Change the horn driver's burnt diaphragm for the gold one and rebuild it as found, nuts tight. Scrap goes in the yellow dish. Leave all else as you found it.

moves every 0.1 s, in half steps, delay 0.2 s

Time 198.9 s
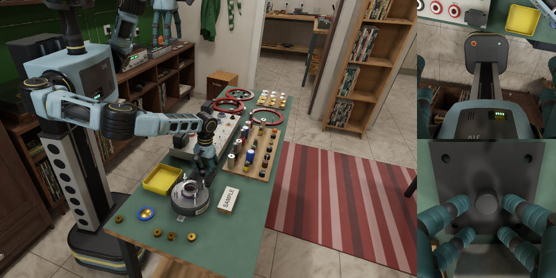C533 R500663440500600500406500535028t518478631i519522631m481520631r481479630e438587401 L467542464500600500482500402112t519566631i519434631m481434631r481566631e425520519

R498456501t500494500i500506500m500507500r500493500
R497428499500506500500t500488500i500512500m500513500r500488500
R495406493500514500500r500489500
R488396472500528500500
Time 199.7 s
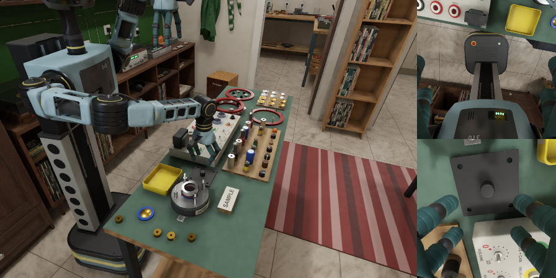C533 R498642434501600500415501553051t518466631i519533631m481534631r481467631e435575392 L467542464500600500482500402112t519566631i519434631m481434631r481566631e425520519

R464458379499556503500
R463476377499556503500
R463494384499554503500
R468518403500548500500
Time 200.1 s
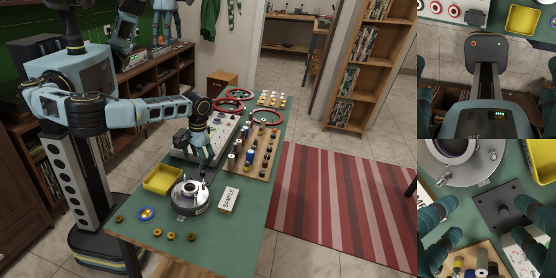C533 R493634415500600500436500577052t518466631i519534631m481534631r481466631e426570378 L467542464500600500482500402112t519566631i519434631m481434631r481566631e425520519

R477532428500540500500
R485530458498526501500
R491518482498514501500
R497506497
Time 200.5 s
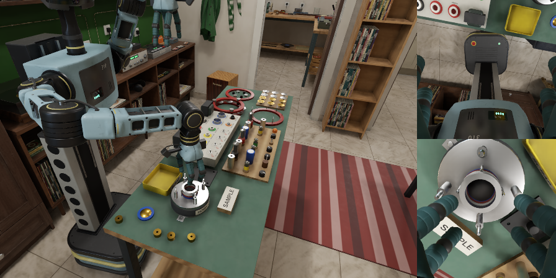C533 R489637401500600500456500590052t518466631i519534631m481534631r481466631e419572371 L467542464500600500482500402112t519566631i519434631m481434631r481566631e425520518

hold
hold
hold
R499514503
R499530503
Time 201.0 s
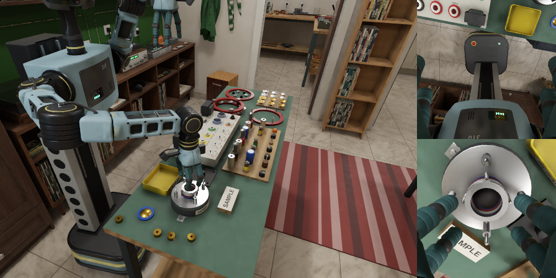C533 R488638400500600500458500591052t518466631i519534631m481534631r481466631e419572370 L467542464500600500482500402112t519566631i519434631m481434631r481566631e425520518

R499548503
R499554503
R499552503
R496544501
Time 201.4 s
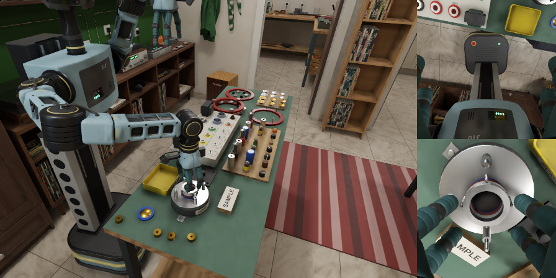C533 R489644400500600500458500591052t518466631i519534631m481534631r481466631e419575371 L467542464500600500482500402112t519566631i519434631m481434631r481566631e425520518

R496534501
R496524501
R499514503
hold
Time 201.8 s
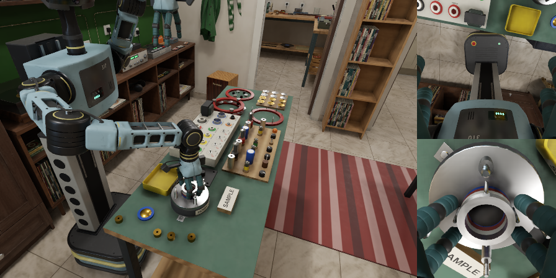C533 R488651400500600500458500591052t518466631i519534631m481534631r481466631e420578371 L467542464500600500482500402112t519566631i519434631m481434631r481566631e425520518

hold
Rt500505500i500495500m500495500r500505500
hold
Rt500505500i500495500m500495500r500505500
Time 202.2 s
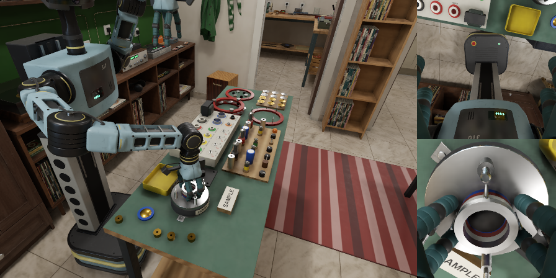C533 R489652400500600500458500591050t518467631i519533631m481533631r481467631e420578371 L467542464500600500482500402112t519566631i519434631m481434631r481566631e425520518

Rt500505500i500495500m500495500r500505500
Rt500505500i500495500m500495500r500505500
Rt500501500i500499500m500499500r500501500
Rt500503499i500494499m500494499r500506499
Rt500505499i500491498m500491498r500508498
R498496501
R498484501t500505499
R498470501
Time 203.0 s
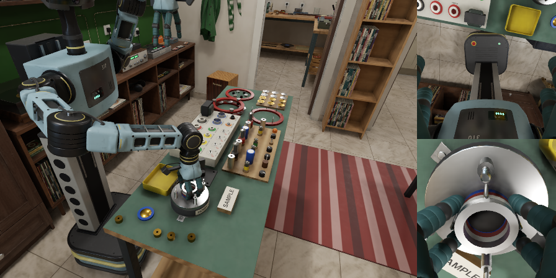C533 R489652400500600500458500591039t519473631i519528631m481528631r481472631e420578371 L467542464500600500482500402112t519566631i519434631m481434631r481566631e425520518

R499454503
R497446503
R497442503
R499444503e498474501
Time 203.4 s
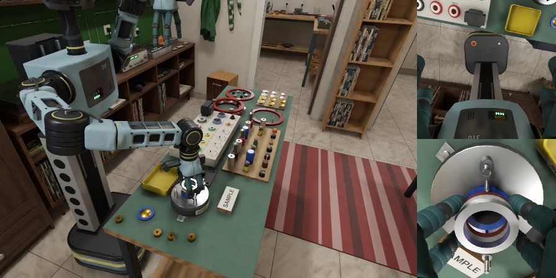C533 R489647400500600500458500591039t519473631i519528631m481528631r481473631e419576371 L467542464500600500482500402112t519566631i519434631m481434631r481566631e425520518

R499460503
hold
hold
hold
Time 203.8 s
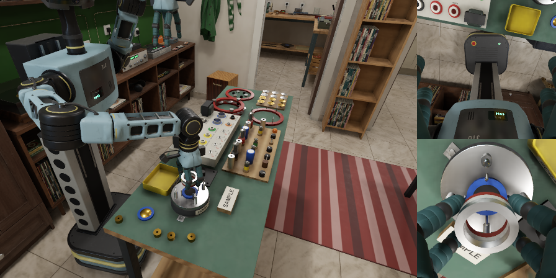C533 R489639400500600500458500591039t519473631i519528631m481528631r481473631e419572371 L467542464500600500482500402112t519566631i519434631m481434631r481566631e425520519

hold
R493480492500508500500
R486464479500516500500
R473458452500526500500
R459468425500532500500
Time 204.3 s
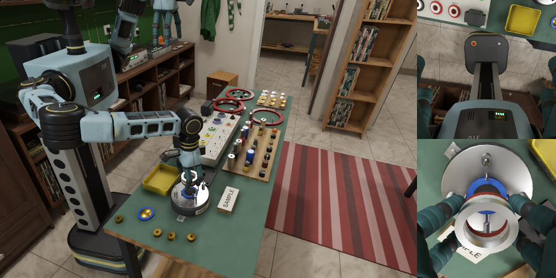C533 R488638399500600500460500591039t519473631i519528631m481528631r481473631e418572370 L467542464500600500482500402112t519566631i519434631m481434631r481566631e425520519

R447488404500540500500
R443510391500544500500
R442534389501546502500
R444556395501546502500
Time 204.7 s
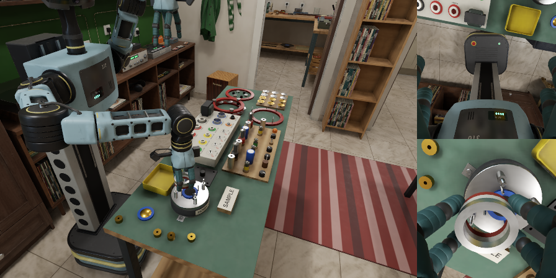C533 R482634387500600500477500597039t519473631i519528631m481528631r481473631e407571362 L467542464500600500482500402112t519566631i519434631m481434631r481566631e425520519

R452576413498544501500
R462588433498542501500
R474588456498536501500
R485578476500530500500e499520498
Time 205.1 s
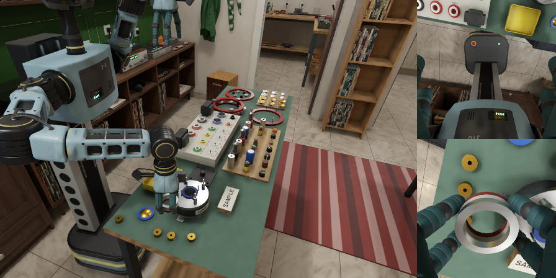C533 R473643370500600501503499600039t519473631i519528631m481528631r481473631e398576358 L467542464500600500482500402112t519566631i519434631m481434631r481566631e425520519

R492552490e504510501
hold
R496506501
hold
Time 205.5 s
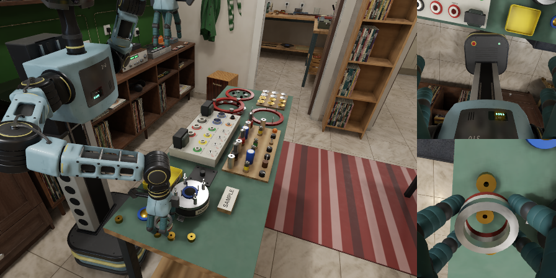C533 R471655366500600501519499598039t519473631i519528631m481528631r481473631e398578357 L467542464500600500482500402112t519566631i519434631m481434631r481566631e425520519

hold
hold
R499514503
R499528503
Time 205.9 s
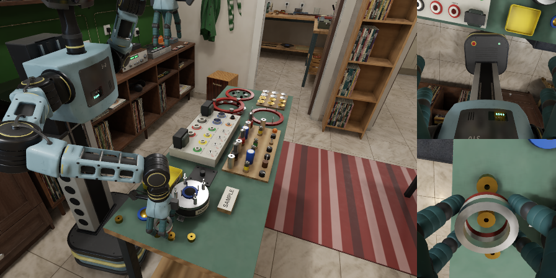C533 R471656366500600501519499598039t519473631i519528631m481528631r481473631e398578357 L467542464500600500482500402112t519566631i519434631m481434631r481566631e425520519

R499536503498502501500
R499532503
R499522503
R499514503
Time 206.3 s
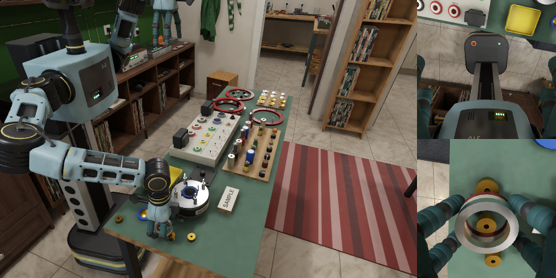C533 R471661366499600500520500598039t519473631i519528631m481528631r481473631e399580358 L467542464500600500482500402112t519566631i519434631m481434631r481566631e425520519

R499510503
R499508503
hold
hold
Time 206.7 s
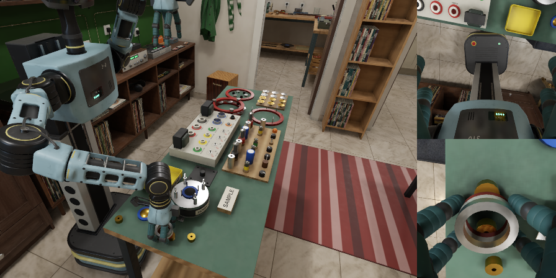C533 R471664366499600500520500598039t519473631i519528631m481528631r481473631e400581358 L467542464500600500482500402112t519566631i519434631m481434631r481566631e425520519

hold
Rt500502499i500496499m500496499r500504499
Rt500501500i500501500m500501500r500501500
Rt500498500i500502500m500502500r500498500
Rt500496500i500504500m500504500r500496500
Rt500494500i500506500m500506500r500494500
Rt500495500
Ri500503500m500503500
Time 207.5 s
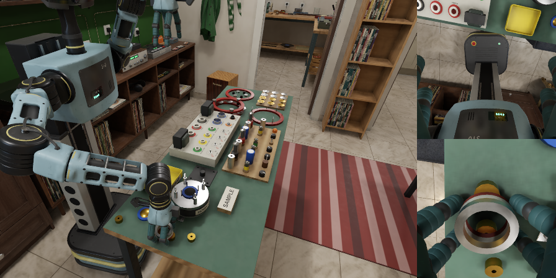C533 R471664366499600500520500598045t519470631i519530631m481530631r481470631e400581358 L467542464500600500482500402112t519566631i519434631m481434631r481566631e425520519

Rt500499500
hold
hold
R498486501
R498468501
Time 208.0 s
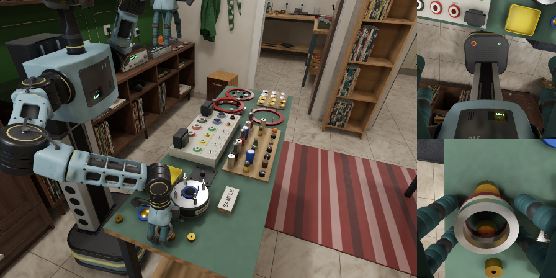C533 R471664366499600500520500598052t519466631i519534631m481534631r481466631e400581358 L467542464500600500482500402112t519566631i519434631m481434631r481566631e425520519

R499440503500494500500
R499416504500488500500
R505398513500478500500
R510388528500468500500
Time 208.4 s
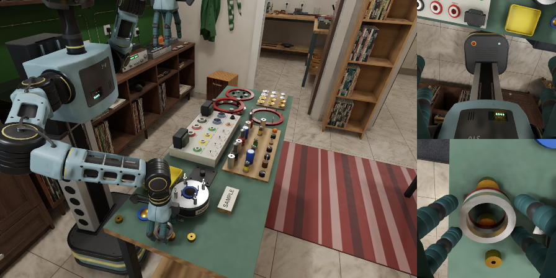C533 R471656366500600500517500598052t519466631i519534631m481534631r481466631e398579358 L467542464500600500482500402112t519566631i519434631m481434631r481566631e425520519

R521390548500462500500e516462509
R531402570500458500500
R542422589500456500500
R550448605500456500500
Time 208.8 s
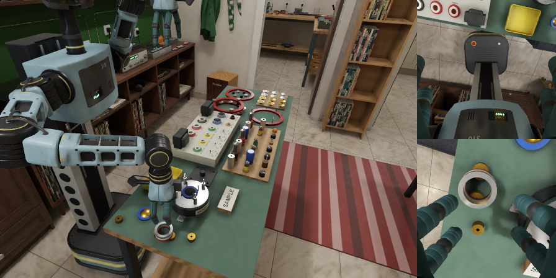C533 R474639372500600500498500600052t519466631i519534631m481534631r481466631e399573358 L467542464500600500482500402112t519566631i519434631m481434631r481566631e425520519

R554476612500458500500
R554500612500460500500
R548520602500462500500
R537534582500466500500
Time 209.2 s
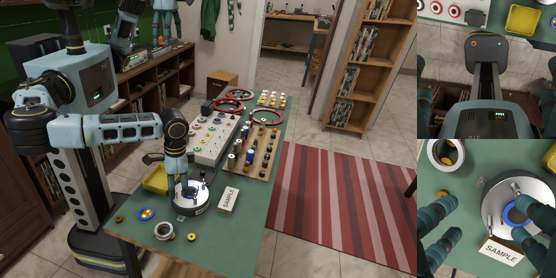C533 R483633389500600500474500597052t519466631i519534631m481534631r481466631e411570365 L467542464500600500482500402112t519566631i519434631m481434631r481566631e425520519

R524534557502474499500
R511524532
hold
hold
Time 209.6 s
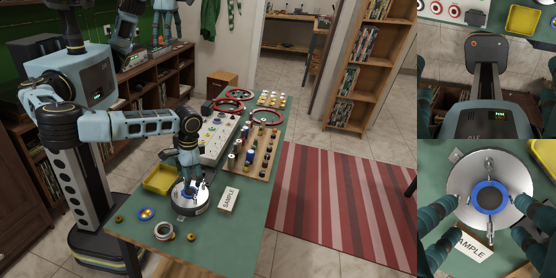C533 R488638400499600500459500591052t519466631i519534631m481534631r481466631e418572370 L467542464500600500482500402112t519566631i519434631m481434631r481566631e425520519

hold
R499498503
R499500503
R499514503
R499532503
R499548503
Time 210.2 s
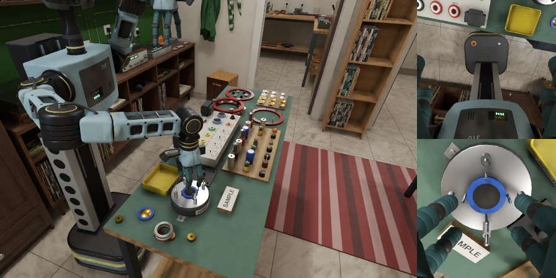C533 R489639400500600500458500591052t519466631i519534631m481534631r481466631e419573371 L467542464500600500482500402112t519566631i519434631m481434631r481566631e425520519

R498558501
R498552501
R496544501
R497530503
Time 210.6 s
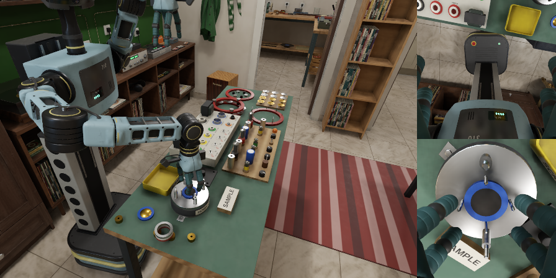C533 R489647400500600500458499591052t519466631i519534631m481534631r481466631e420576371 L467542464500600500482500402112t519566631i519434631m481434631r481566631e425520519

R497522503
R499516503
R498514501
hold
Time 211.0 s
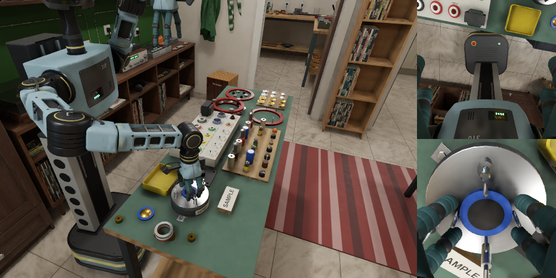C533 R489652400500600500458499591052t519466631i519534631m481534631r481466631e420578371 L467542464500600500482500402112t519566631i519434631m481434631r481566631e425520519

hold
hold
hold
Rt500505500i500495500m500495500r500505500
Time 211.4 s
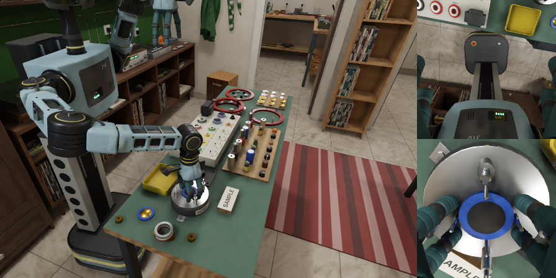C533 R489653400500600500458500591052t519466631i519534631m481534631r481466631e420579372 L467542464500600500482500402112t519566631i519434631m481434631r481566631e425520519

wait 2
Rt500505500i500495500m500495500r500505500
Rt500505500i500495500m500495500r500505500
Rt500505500i500495500m500495500r500505500
Rt500499500i500495500m500499500r500505500
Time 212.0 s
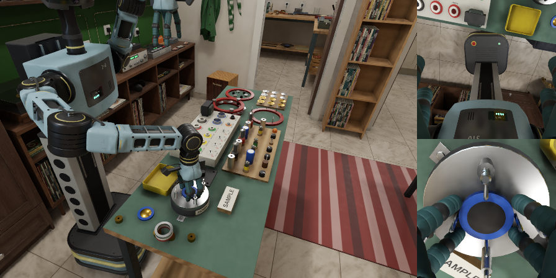C533 R489653400500600500458500591043t519471631i519530631m481530631r481470631e420579372 L467542464500600500482500402112t519566631i519434631m481434631r481566631e425520519

Rt500502499i500496499m500495499r500504499
Rt500505499i500491498m500491498r500508498
Rt500506499i500492498
hold
R499502503
R499500503
R499496503i500493499
R499492503
R497484503
